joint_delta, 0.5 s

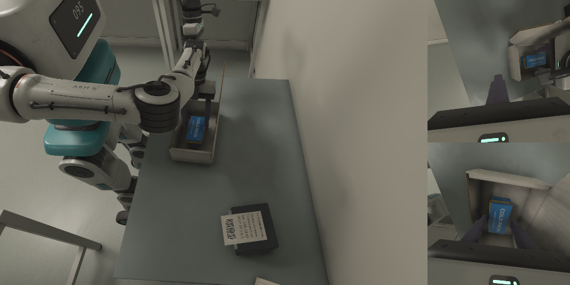R joints 82 2 -103 84 83 -96 0, 396 -29 61, -3 -33 -94, 100 -9 0, 69. L joints 75 64 -82 122 -92 71 -129, 396 185 138, 7 -32 -95, -10 -95 31, 0. Torso joints 404. Base. Camera 474 -518 703, -1 54 -84, 100 3 0

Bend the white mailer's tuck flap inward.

R560500545523555449508500 L498500499500498498499500 T502 B500500500
